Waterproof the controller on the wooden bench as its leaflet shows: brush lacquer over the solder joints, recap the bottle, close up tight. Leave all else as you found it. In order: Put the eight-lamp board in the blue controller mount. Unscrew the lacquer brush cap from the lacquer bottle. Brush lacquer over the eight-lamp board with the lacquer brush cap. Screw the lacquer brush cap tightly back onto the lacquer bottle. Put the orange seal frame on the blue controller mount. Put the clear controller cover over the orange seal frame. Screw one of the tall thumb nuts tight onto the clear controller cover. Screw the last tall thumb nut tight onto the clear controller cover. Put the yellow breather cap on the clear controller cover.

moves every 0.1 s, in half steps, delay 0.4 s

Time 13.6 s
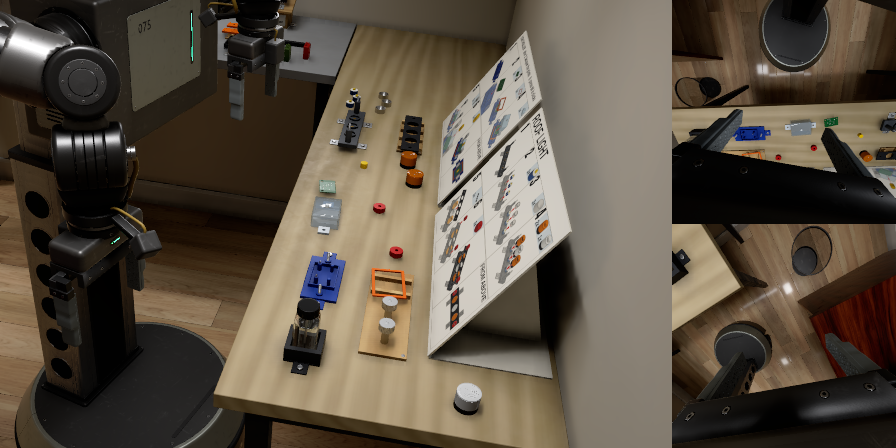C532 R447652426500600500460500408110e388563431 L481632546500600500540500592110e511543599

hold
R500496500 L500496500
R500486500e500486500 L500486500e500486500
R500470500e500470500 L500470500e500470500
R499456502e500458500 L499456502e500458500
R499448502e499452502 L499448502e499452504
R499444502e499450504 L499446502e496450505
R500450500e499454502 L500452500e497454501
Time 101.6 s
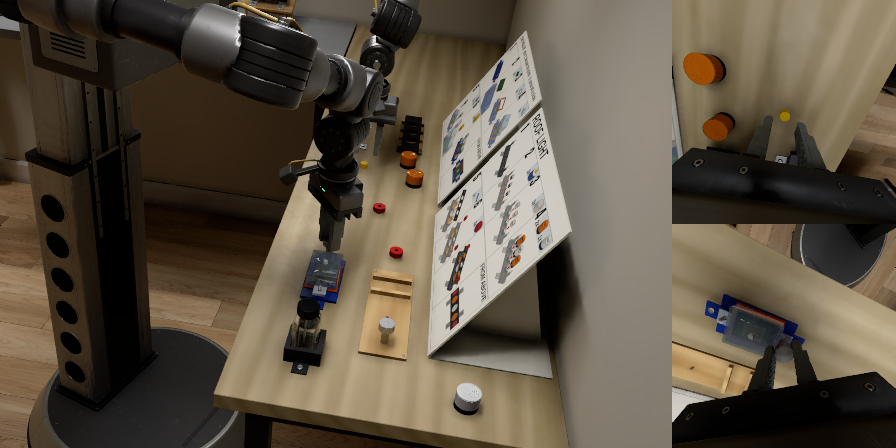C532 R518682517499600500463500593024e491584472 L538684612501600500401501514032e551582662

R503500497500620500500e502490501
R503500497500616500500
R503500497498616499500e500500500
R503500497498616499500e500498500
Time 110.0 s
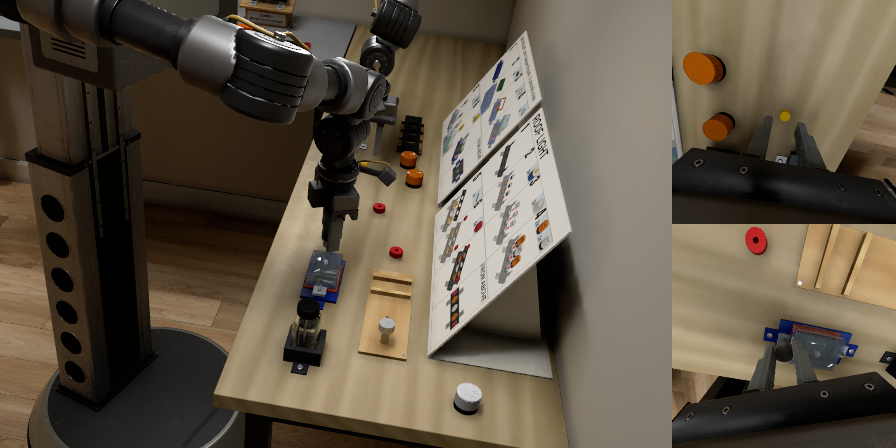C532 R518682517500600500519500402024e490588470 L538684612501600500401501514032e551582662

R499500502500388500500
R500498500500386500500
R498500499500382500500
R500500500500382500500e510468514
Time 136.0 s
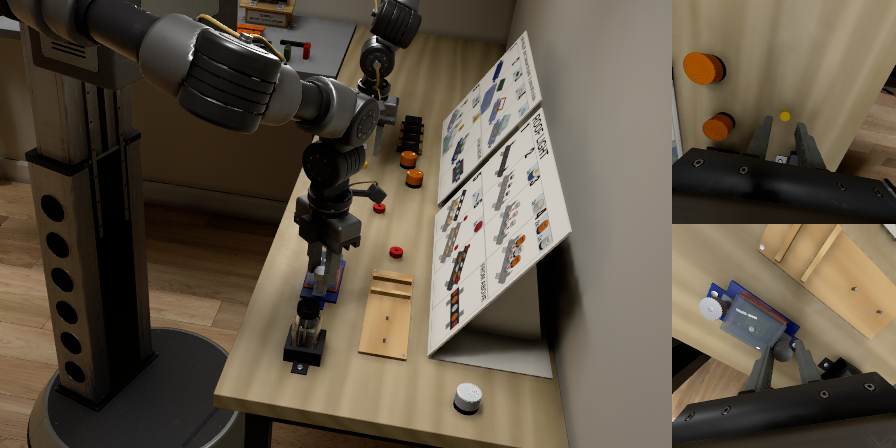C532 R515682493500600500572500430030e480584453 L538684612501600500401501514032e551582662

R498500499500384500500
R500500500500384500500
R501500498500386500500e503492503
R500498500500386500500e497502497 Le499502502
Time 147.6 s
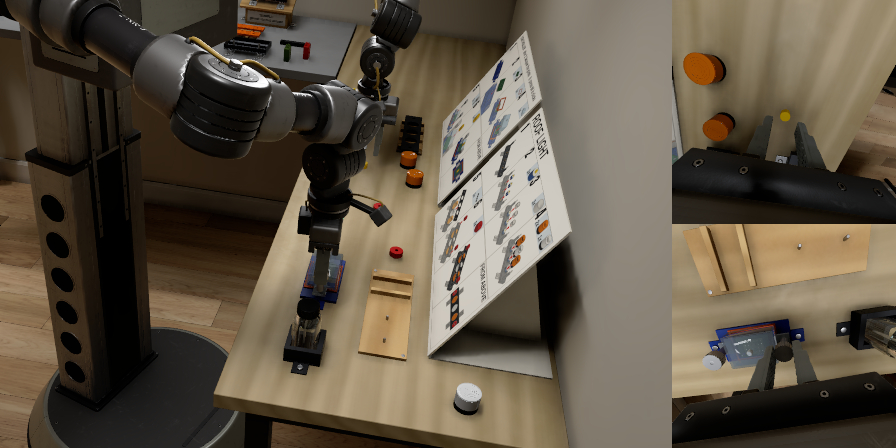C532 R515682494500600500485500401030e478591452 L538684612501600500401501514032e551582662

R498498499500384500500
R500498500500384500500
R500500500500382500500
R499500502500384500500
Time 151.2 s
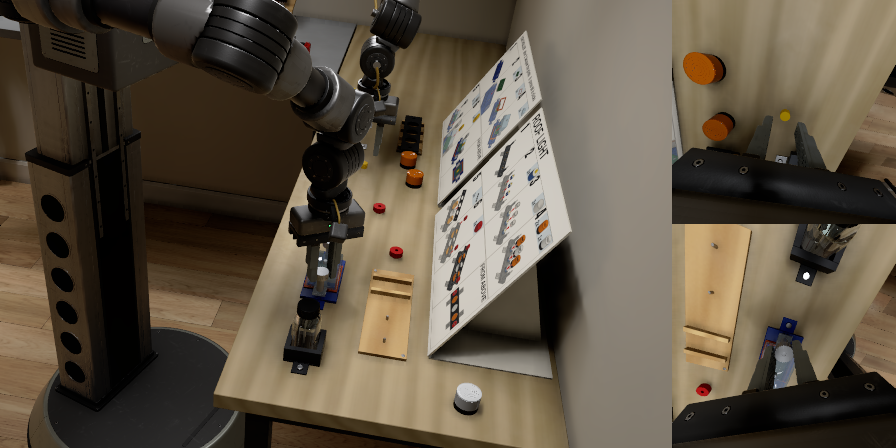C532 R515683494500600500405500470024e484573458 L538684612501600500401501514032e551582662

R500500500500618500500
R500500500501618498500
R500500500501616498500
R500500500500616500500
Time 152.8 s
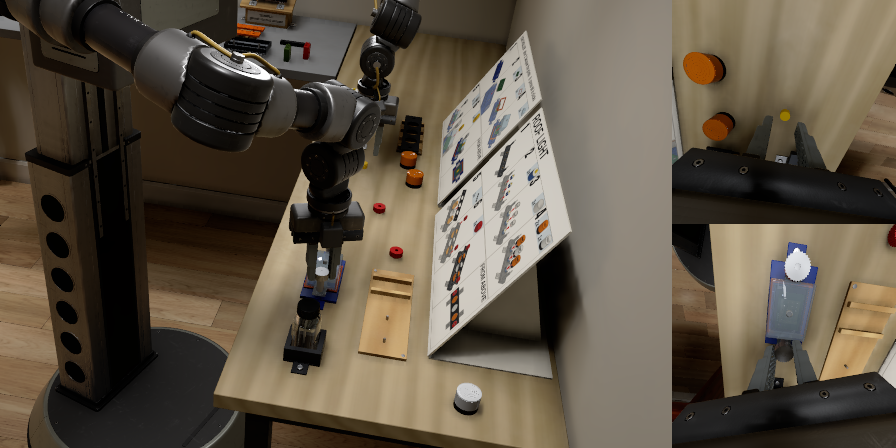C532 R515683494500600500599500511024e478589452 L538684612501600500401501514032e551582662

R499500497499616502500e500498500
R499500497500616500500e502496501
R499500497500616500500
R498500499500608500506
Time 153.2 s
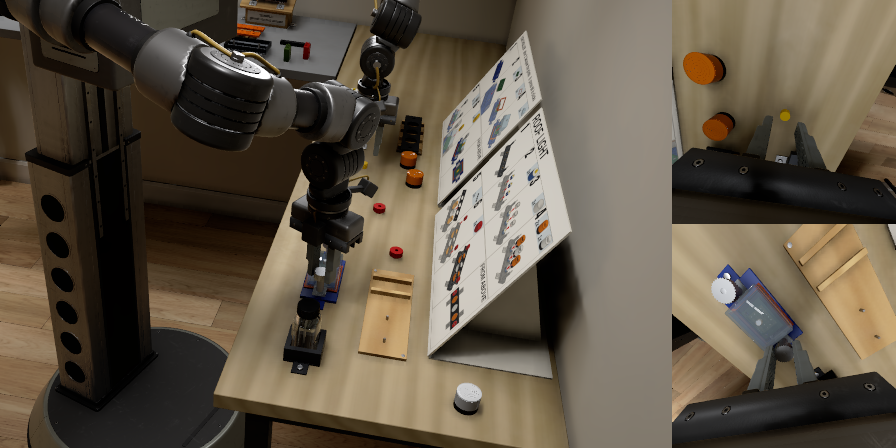C532 R515683494501600500575500434024e478589452 L538684612501600500401501514032e551582662

R498500499500578500500
R498500499500532500500
R499500502500470500500e504486501
R499500502500418500500
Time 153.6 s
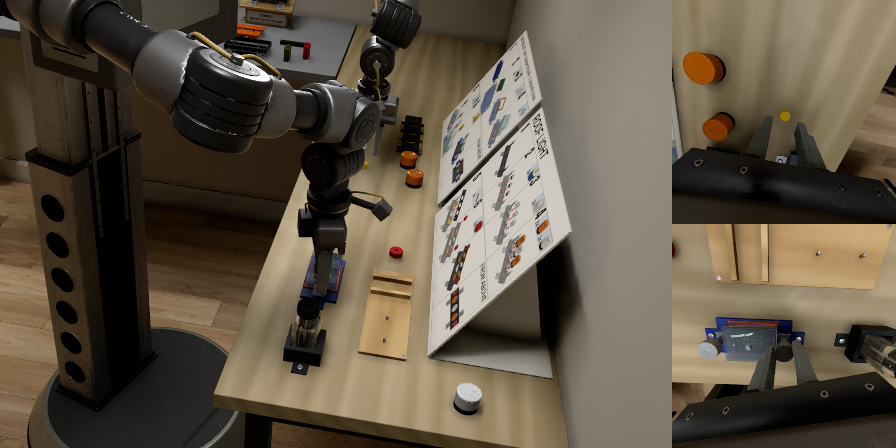C532 R515683494500600500502500400024e478589452 L538684612501600500401501514032e551582662

R502500501500394500500
R500500500500390500500
R500500500500390500500
R500500500500390500500e510472508
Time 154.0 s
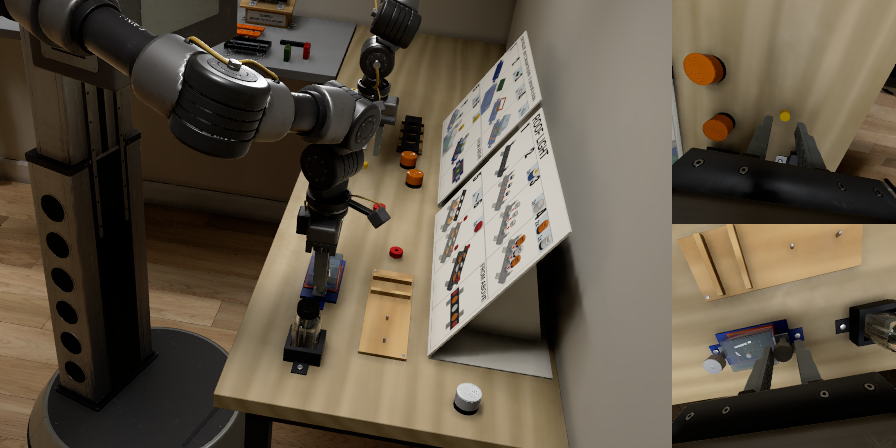C532 R515683493500600500495500400030e478591452 L538684612501600500401501514032e551582662

R500500500500390500500
R500498500500390500500
R498500499500390500500
R500498500500390500500e509472510
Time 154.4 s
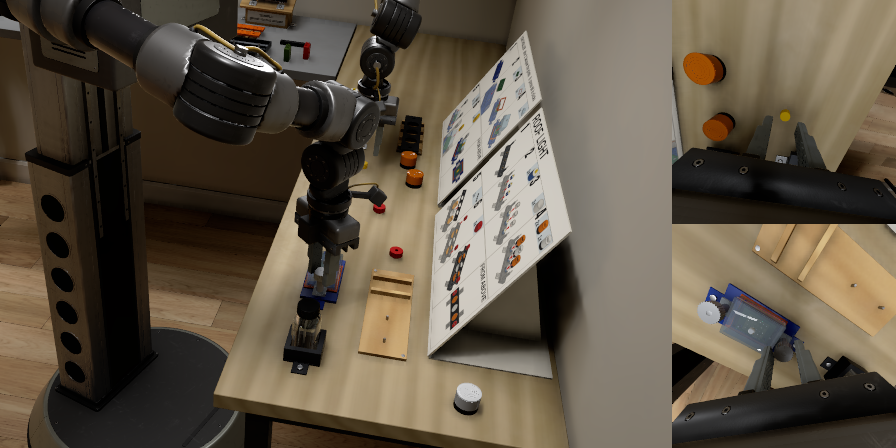C532 R515683494500600500568500427030e479587452 L538684612501600500401501514032e551582662

R498500499500390500500
R498500499500390500500
R499500502500390500500
R500498500501392498500
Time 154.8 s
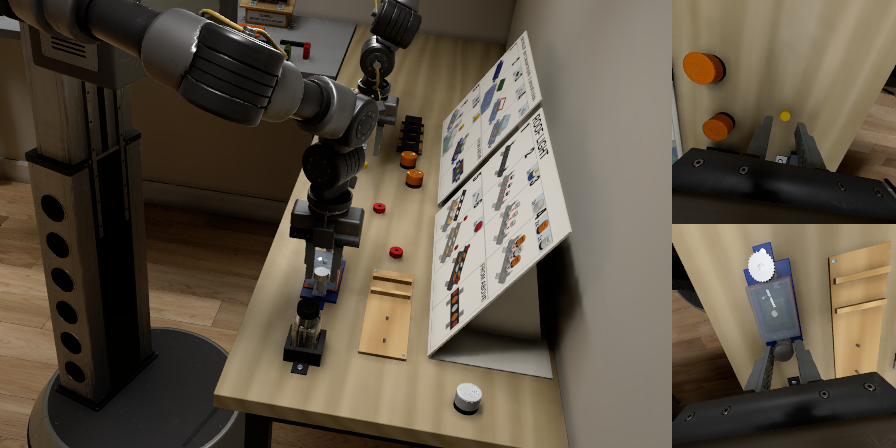C532 R515683493500600500600500496030e481582454 L538684612501600500401501514032e551582662

R500498500501390498500e503488503
R501500498500390500500
R500500500500388500500e500504500
R500500500500390500500
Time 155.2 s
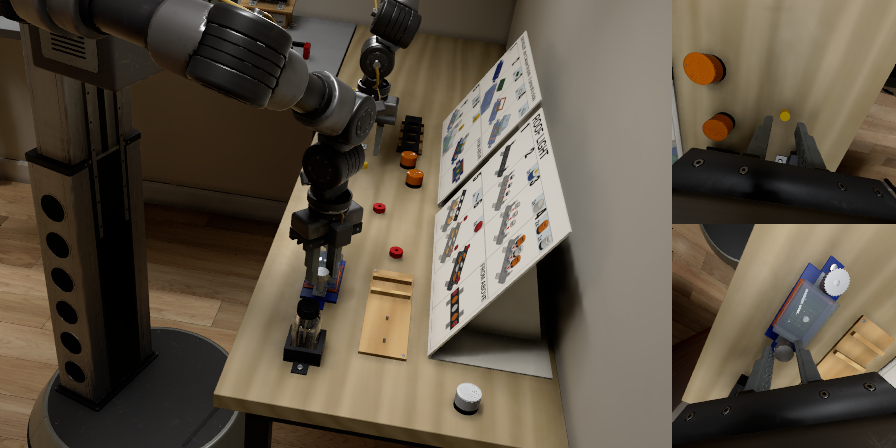C532 R515683494500600500573500569030e483577456 L538684612501600500401501514032e551582662

R500500500500392500500e498504495 Le499502502
R501498498500390500500
R498500499500390500500e499504497
R500498500501390498500
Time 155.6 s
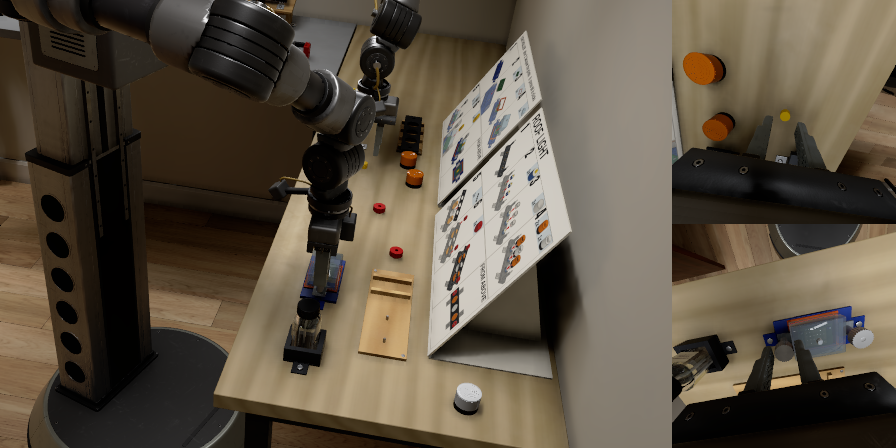C532 R515683494500600500503500600030e483575457 L538684612501600500401501514032e551582662

R497502501500390500500e500506496
R500500500500390500500
R500500500500388500500e500502500
R503498499500388500500e501500498
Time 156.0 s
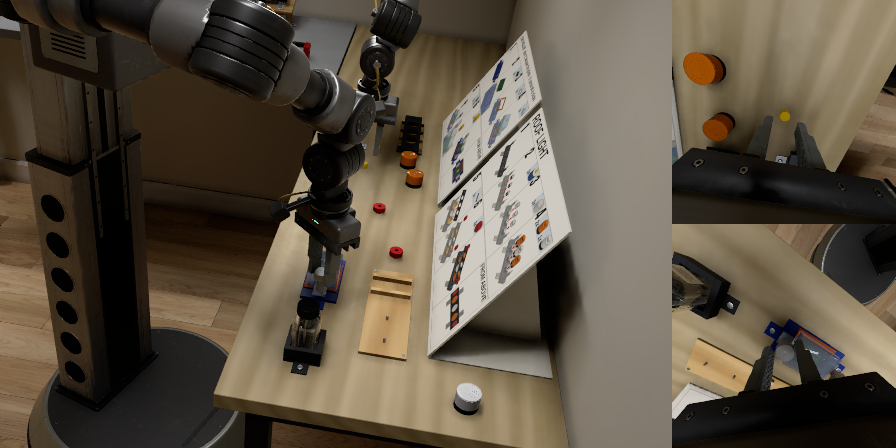C532 R515683494500600500431500572030e483575457 L538684612501600500401501514032e551582662

R498500499500390500500
R498500499500396500480
R500498500500428500500
R499500502500462500500
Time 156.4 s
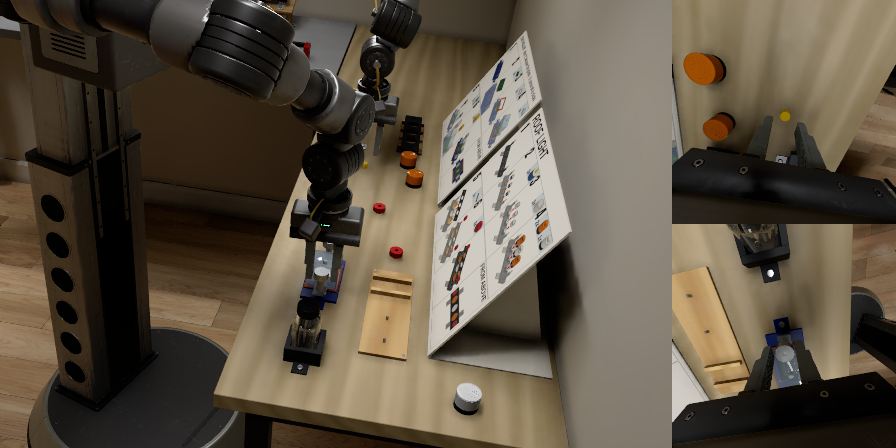C532 R515683494500600500400500501030e483575457 L538684612501600500401501514032e551582662

hold
hold
hold
hold
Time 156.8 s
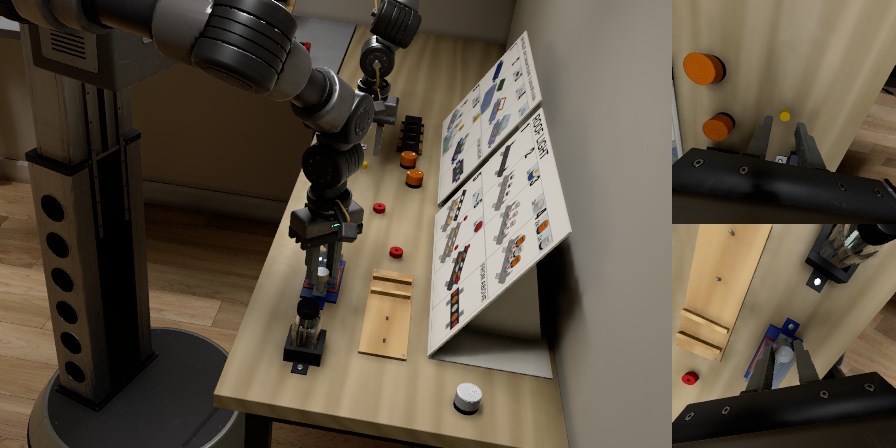C532 R515683494500600500418500443024e484573458 L538684612501600500401501514032e551582662

hold
R500500500500546500500
R500500500500592500500
R500500500500614500500
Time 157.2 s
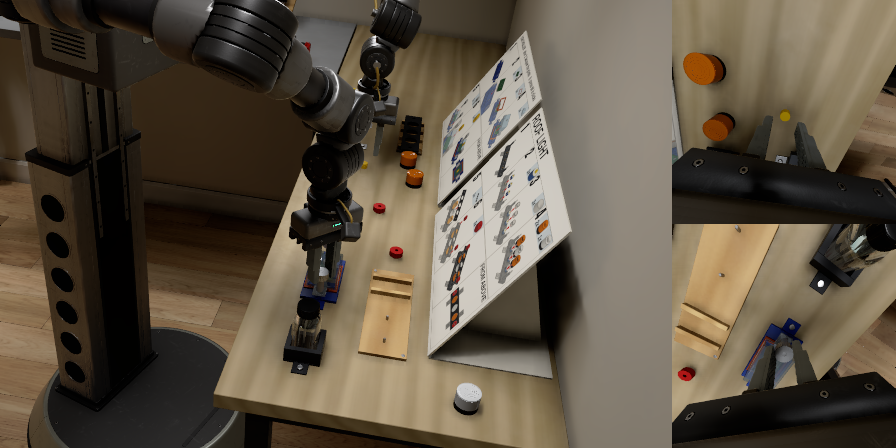C532 R515683494500600500419500441024e484573459 L538684612501600500401501514032e551582662

R500500500500616500500
R500500500500618500500e490524488
R500500500500616500500
R500500500500616500500
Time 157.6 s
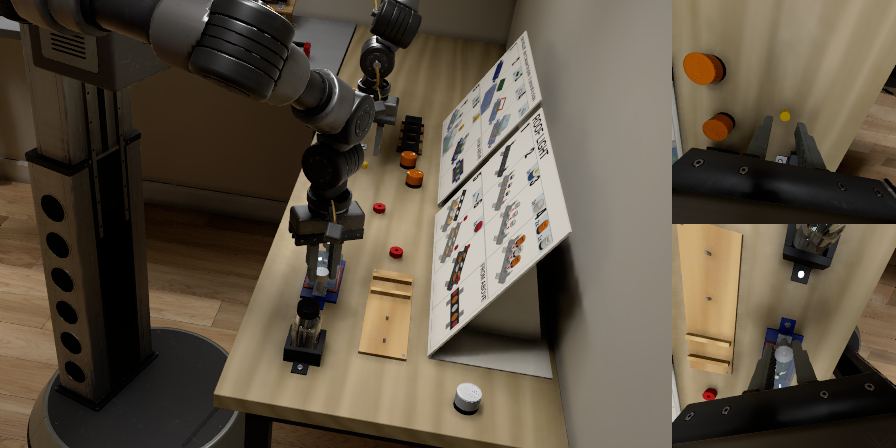C532 R515683493500600500402500478024e483575457 L538684612501600500401501514032e551582662

R500500500500614500500
R500500500500616500500e492522493
R502500501500616500500
R502500501500618500500
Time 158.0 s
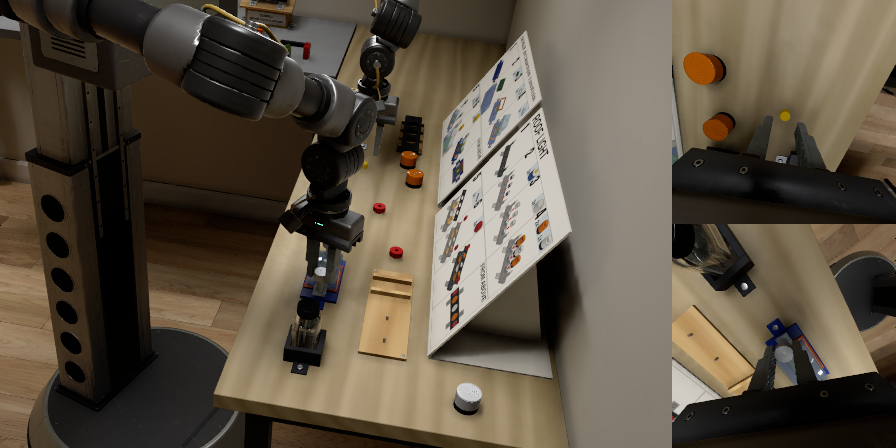C532 R515683493500600500419500558024e481580455 L538684612501600500401501514032e551582662

R503500499500616500500
R503500499500616500500e493520495
R501500498500616500500e497502497
R501500498500616500500e497500497
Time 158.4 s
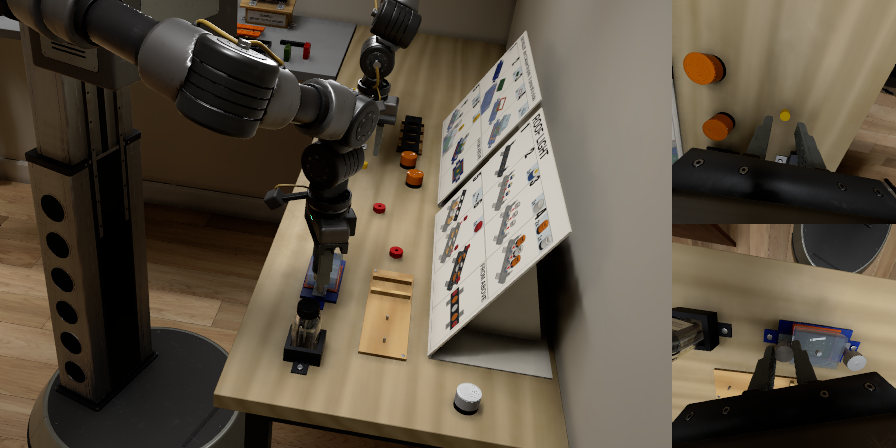C532 R515683494500600500488500599024e480585453 L538684612501600500401501514032e551582662

R501500498500616500500e500498500
R501500498500616500500e502494501
R501500498500614500500
R501500498500616500500e497502497
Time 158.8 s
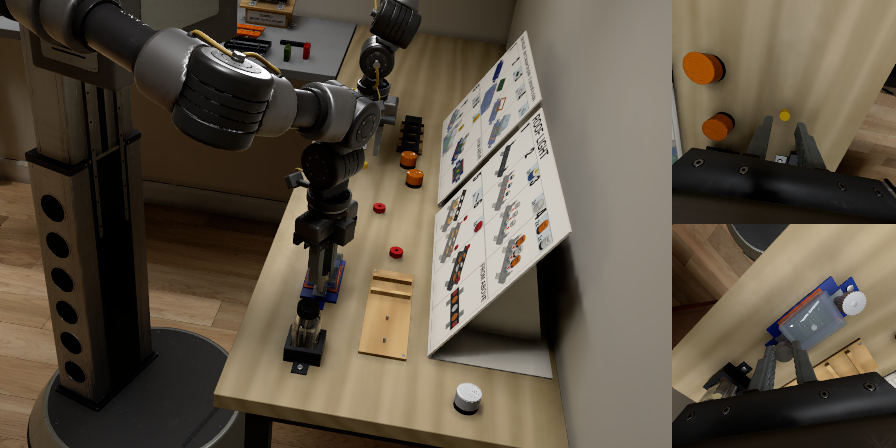C532 R515683494500600500566500575024e479589452 L538684612501600500401501514032e551582662

R501500498500616500500e500500500
R501500498500614500500e502494501
R501500498500614500500e502494501
R499500497500616500500
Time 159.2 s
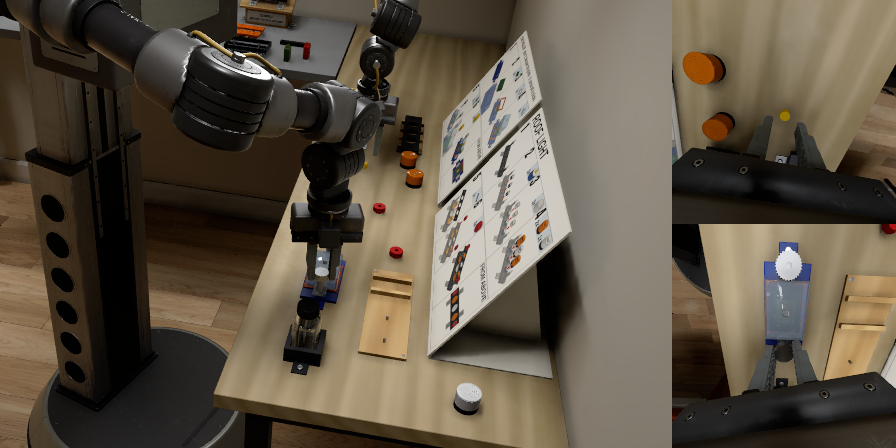C532 R515683494500600500600500502024e479589452 L538684612501600500401501514032e551582662

R499500497500618500500e500500500
R500500500500618500500
R500500500500616500500e498508499
R501500498500600500500
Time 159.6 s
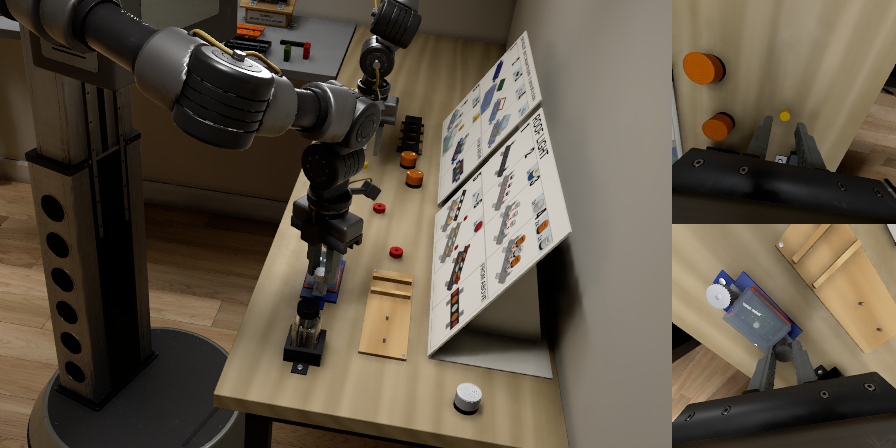C532 R515683494500600500570500428024e479589452 L538684612501600500401501514032e551582662

R501500498500578500500
R501500498500548500500
R498500499500520500500
hold
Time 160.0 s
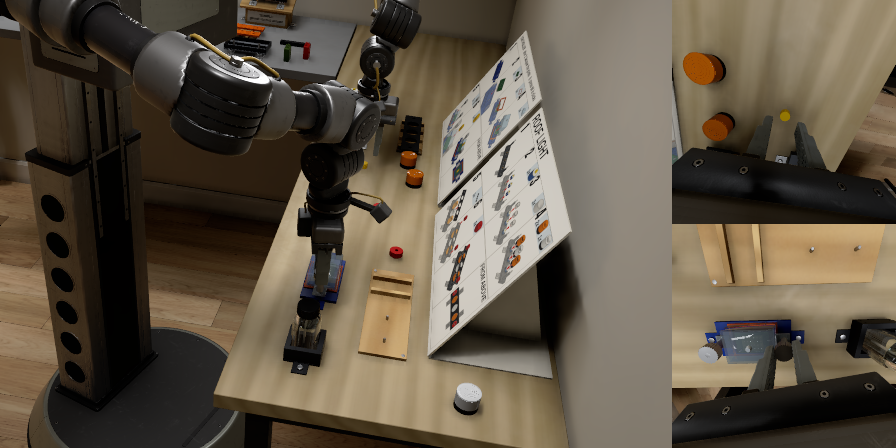C532 R515683494500600500497500400023e478590452 L538684612501600500401501514032e551582662

hold
hold
hold
hold
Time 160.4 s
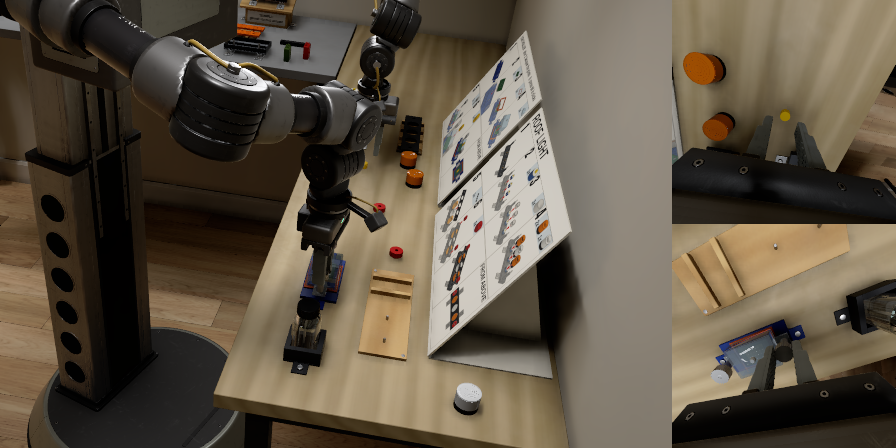C532 R515683494500600500470500405024e478592452 L538684612501600500401501514032e551582662

R498500499500500500513 L498520499
Re504486501 L497538497
R500498500 L497542497
R502494501e506480502 L499534497
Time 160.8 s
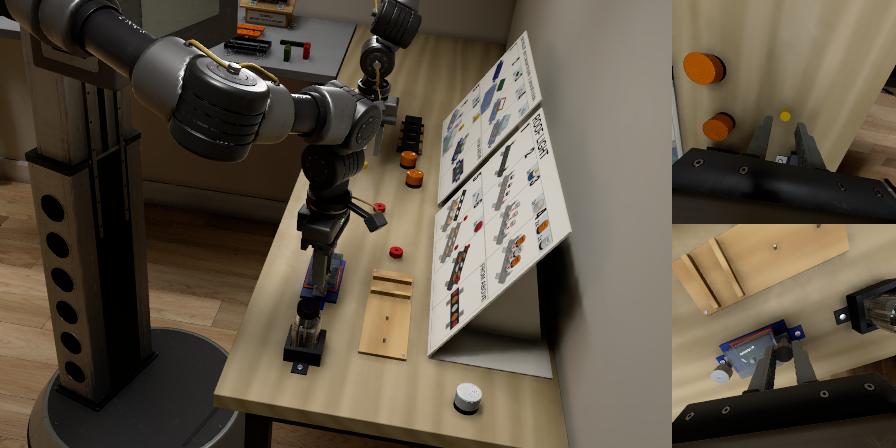C532 R515683494500600500469500405024e477592452 L538684612501600500401501514032e551582662

R500478500e504476500 L500520500
R500458496500500500523e500466494
R498436476e492442482
R495430451e478426468
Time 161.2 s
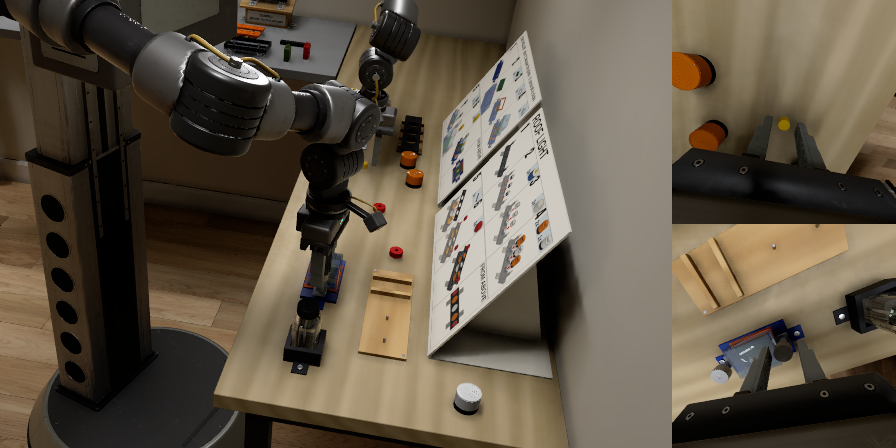C532 R515683493500600500469500405037e478590452 L538691612500600500401500514032e551586660

R495440423e464438454
R493464407e454462452
R493480395
R494490393
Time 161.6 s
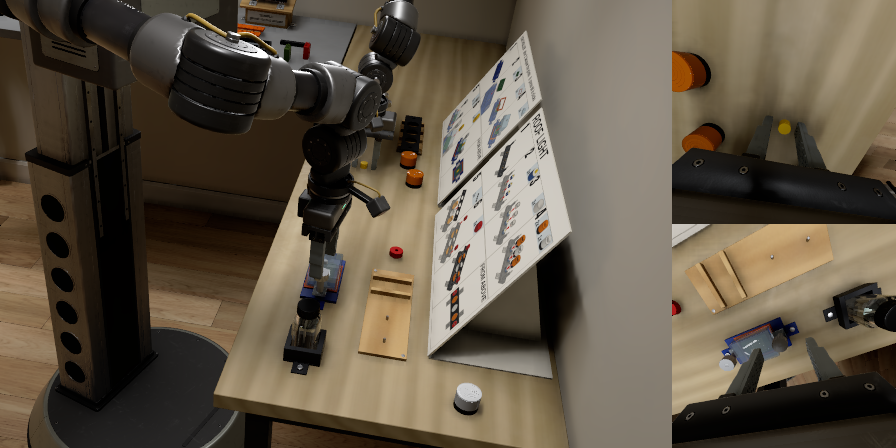C532 R515673490501600500469500405060e478583450 L538693612501600500401500514032e551588660

R494494393
R493496395
R494496404
R495496419
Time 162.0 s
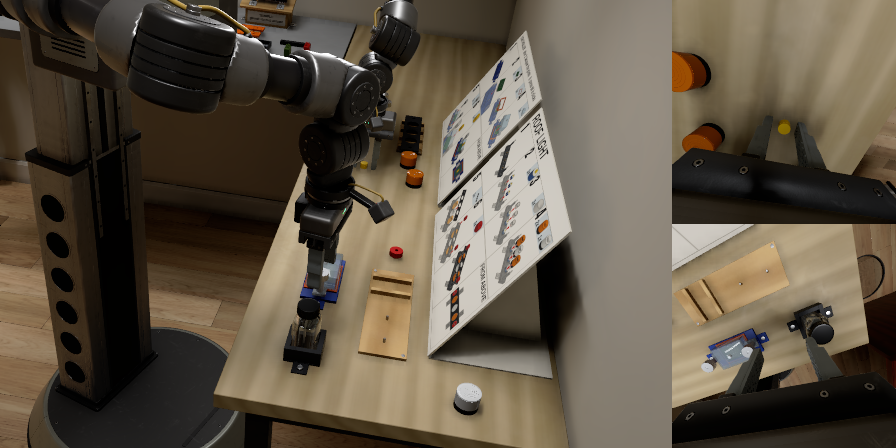C532 R514666471501600500469500405060e469573440 L538693612501600500401501514032e551588660

R497498439
R498498461e491490495
R498498482
hold
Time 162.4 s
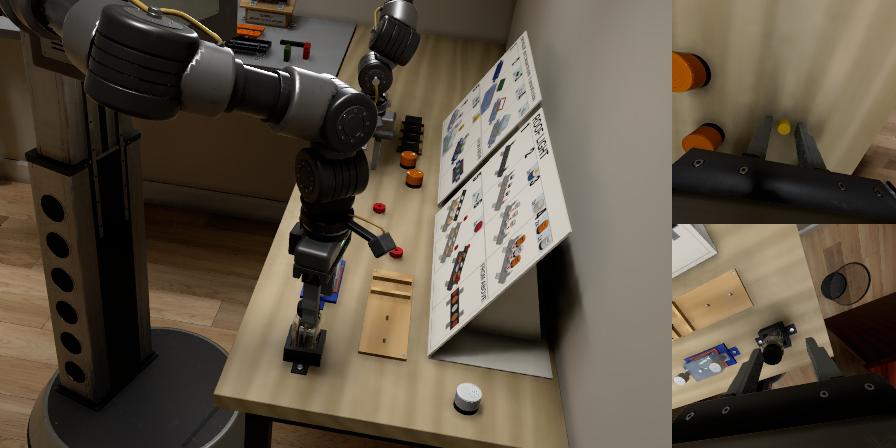C532 R512665450500600500469501405060e460572433 L538693612501600500401501514032e551588660

hold
hold
L500500500499500502478
hold
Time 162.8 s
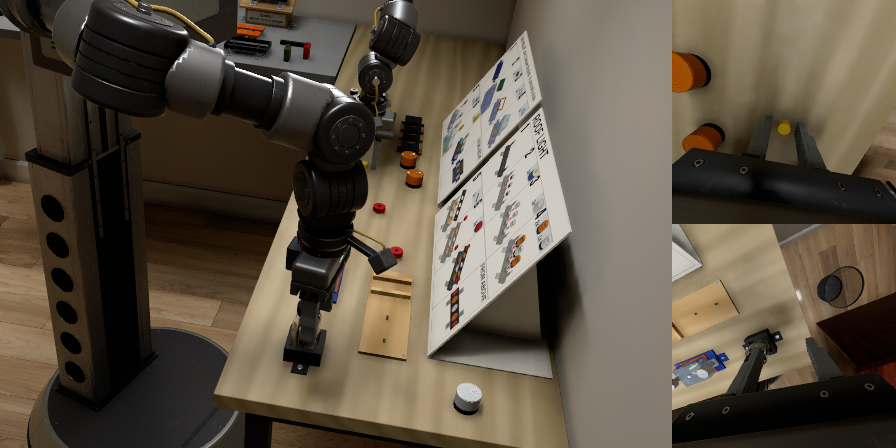C532 R512664443500600500469500405060e457571431 L538693612501600500401501514032e551588660

hold
hold
R500500500
hold
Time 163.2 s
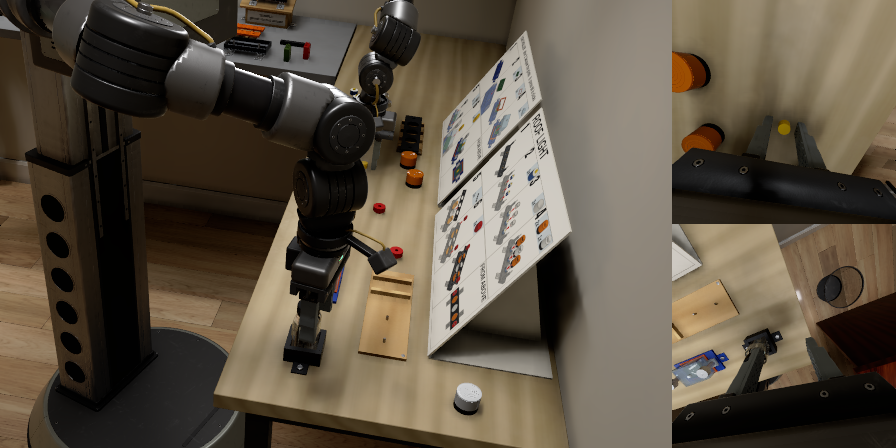C532 R512665443500600500469500405060e457571431 L538693612500600500401500514032e551588660

L498500499501500498494
L500500500501500498504
hold
hold
